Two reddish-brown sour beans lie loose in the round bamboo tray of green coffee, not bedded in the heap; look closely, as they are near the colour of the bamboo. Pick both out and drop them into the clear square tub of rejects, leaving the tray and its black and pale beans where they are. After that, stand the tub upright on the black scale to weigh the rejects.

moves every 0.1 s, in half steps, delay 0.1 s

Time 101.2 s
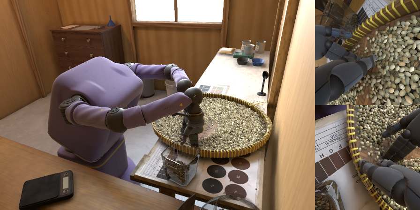C529 R523649430500571429516570570042t563574574i526632581m507632581e451616434 L526657472532593518504479598023t563425573i526387600m507387600e506619560

hold
hold
hold
hold
hold
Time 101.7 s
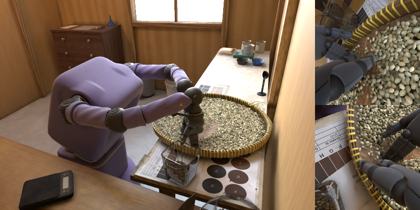C529 R523649430500571429516570570042t563574574i526632581m507632581e451616434 L526657472532593518504479598023t563425573i526387600m507387600e506619560

hold
hold
hold
hold
hold
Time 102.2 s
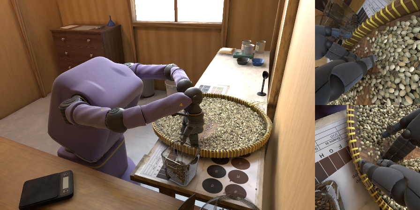C529 R523649430500571429516570570042t563574574i526632581m507632581e451616434 L526657472532593518504479598023t563425573i526387600m507387600e506619560

hold
Rt499501501
hold
hold
hold
